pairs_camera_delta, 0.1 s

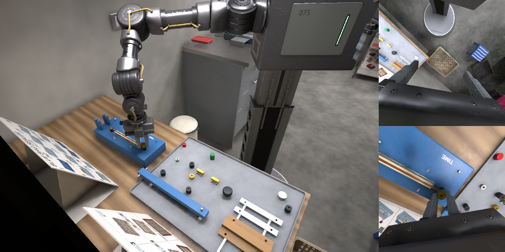R -192 76 897, 2 77 63, 99 -10 9, 21. L 542 -199 613, 2 77 64, 100 1 -5, 110. Camera 714, -2 -77 -64

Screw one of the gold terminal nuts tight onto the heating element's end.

R: position x=-2 y=+0 z=+2 rotation rx=+0.7 ry=+26.6 rz=+21.6 grip=-21 | L: position x=+0 y=-1 z=+0 rotation rx=+0.0 ry=-0.1 rz=+0.0
